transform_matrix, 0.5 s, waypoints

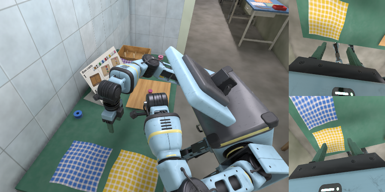R 565 -38 279, -1 2 -100, -43 -90 -1, 66. L 401 43 278, 1 0 -100, -41 -91 0, 66. Base. Camera 515 453 912, -12 -72 -68, -99 14 3
right matrix: 0.904 -0.428 -0.006 0.565 -0.427 -0.904 0.016 -0.038 -0.012 -0.012 -1.000 0.279; gripper: 0.066
left matrix: 0.910 -0.415 0.010 0.401 -0.415 -0.910 0.001 0.043 0.009 -0.005 -1.000 0.278; gripper: 0.066
base: 0.000 0.000 0.000

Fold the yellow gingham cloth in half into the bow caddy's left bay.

right matrix: 0.904 -0.428 -0.006 0.564 -0.428 -0.904 0.017 -0.039 -0.013 -0.013 -1.000 0.279
left matrix: 0.912 -0.410 0.006 0.402 -0.410 -0.912 0.003 0.042 0.004 -0.006 -1.000 0.279
base: -0.008 0.037 0.031
